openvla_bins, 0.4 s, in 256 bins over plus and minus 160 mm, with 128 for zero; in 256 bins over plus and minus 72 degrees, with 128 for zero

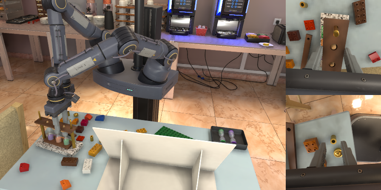R -414 65 1278, -3 88 48, 33 -45 83, 30. L -353 128 1011, -3 88 48, -35 44 -83, 44. Base. Camera 742, 3 -88 -48

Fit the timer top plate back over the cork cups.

128 128 128 128 128 128 70 128 128 128 128 128 128 138 128 128 128
